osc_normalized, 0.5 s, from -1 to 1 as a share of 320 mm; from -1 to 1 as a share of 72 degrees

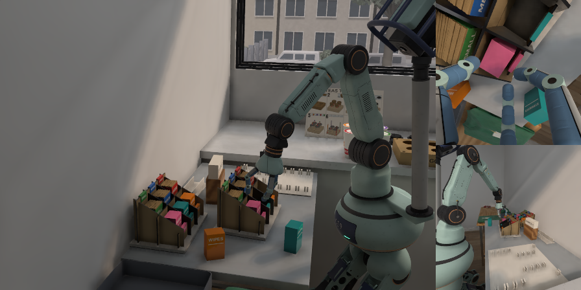R 423 54 141, 17 -6 -98, -80 57 -17, 42, tips 0 -52 147, 15 9 146, -16 8 147. Base. Camera 994 1371 750, -28 -92 -29, -96 29 1

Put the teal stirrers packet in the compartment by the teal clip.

[0.000, -0.001, 0.010, 0.000, 0.000, 0.000, 0.21, 0.000, 0.047, 0.000, 0.038, 0.022, 0.000, -0.035, 0.023, 0.000, 0.000, 0.000, 0.000]
